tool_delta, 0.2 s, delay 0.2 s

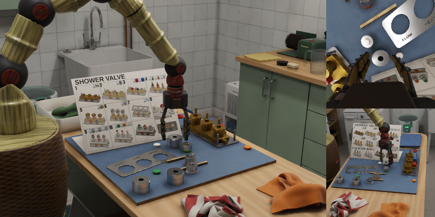R 51 694 1709, 1 100 0, -99 1 -12, 74. Base. Camera 755, 0 32 95, 100 -1 0

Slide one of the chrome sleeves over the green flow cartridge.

R499500503500500500500 B500500500
